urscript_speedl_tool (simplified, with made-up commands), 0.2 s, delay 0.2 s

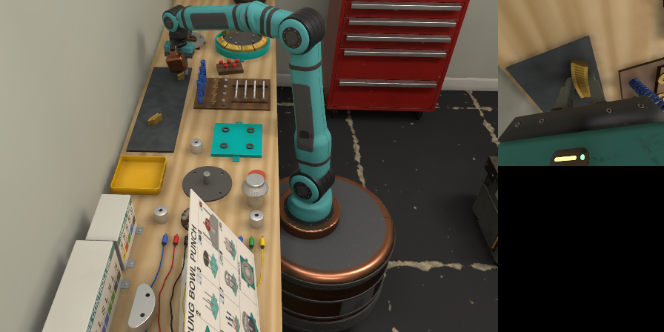R -266 1032 1714, 0 100 0, 99 0 -13, 26. Camera 1061, 1 67 74, 100 -1 0

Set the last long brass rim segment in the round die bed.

speedl(in_tool([0.128, 0.075, -0.136, -0.01, 0.00, 0.43]), a=5)
rq_move(252)
